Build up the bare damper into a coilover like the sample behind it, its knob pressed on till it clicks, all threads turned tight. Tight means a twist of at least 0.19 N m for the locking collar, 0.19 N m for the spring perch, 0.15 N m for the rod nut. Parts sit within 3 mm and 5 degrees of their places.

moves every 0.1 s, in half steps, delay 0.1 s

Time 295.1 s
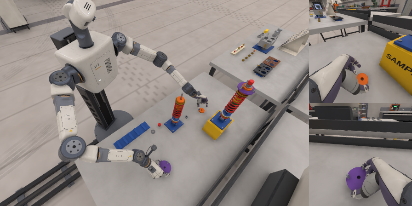C553 R521738304550582529551500414053t515501625i515592626m506545563r490542556l478541551e414658304 L605737418525582449410500457041t515492625i515415625m507456574r490460566l479461560e515675490

R512408564500496500500e506446489
R517400580500492500500e512442492
R519398582500490500500e513440495
R518394584500488500500
R518394584500488502500
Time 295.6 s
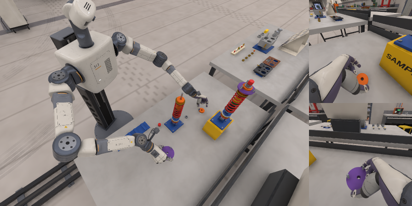C553 R525713323548582532556499417053t515501625i515592626m506545563r490543556l478541551e416642301 L605737418525582449410500457041t515492625i515415625m507456574r490460566l479461560e515675490

R518394584500486500500
R518394584502486500500e526440510 Le500500500
R517396582502486500500e528440512
R519394582500486500500e531434517
R519396582500486500500e529438519
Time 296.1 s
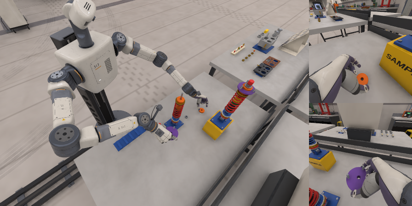C553 R529690341544582537564500423053t515501625i515592626m506545563r490543556l478541551e421631303 L606736418525582449410500457041t515492625i515415625m507456574r490460566l479461560e515675490

R518396584500486500500e532440523
R518394584500484500500e533440528
R519394582500484500500e530440529
R519394580500484500500e532442534
R518400578500486500500e531446536
